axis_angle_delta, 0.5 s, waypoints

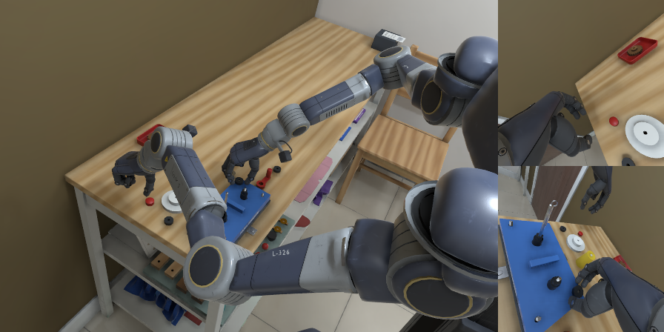R 481 -198 55, 0 0 -100, 87 50 0, 27, tips 21 26 125, 24 68 125, 6 68 125, -10 41 66, -21 39 60. L 663 22 106, 0 0 -100, -100 9 0, 39, tips 15 -20 124, 24 -73 125, 6 -74 125, -10 -40 66, -22 -39 59. Base. Camera 213 555 820, 23 -71 -66, -89 -43 15

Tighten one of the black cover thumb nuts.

right position: 0.0 -0.1 -0.1; rotation: -0.61 0.71 -0.34 0.1; gripper: 2.7; thumb: -0.5 -0.1 0.0; index: 0.0 0.0 0.0; middle: 0.0 0.0 0.0; little: 0.0 0.0 0.0
left position: 0.1 -0.1 0.0; rotation: 0.85 0.37 -0.37 0.1; gripper: 3.8; thumb: 0.0 0.0 0.0; index: 0.0 0.0 0.0; middle: 0.0 0.0 0.0; ring: 0.0 0.0 -0.1; little: 0.1 0.0 -0.1
base: 0.0 0.0 0.0
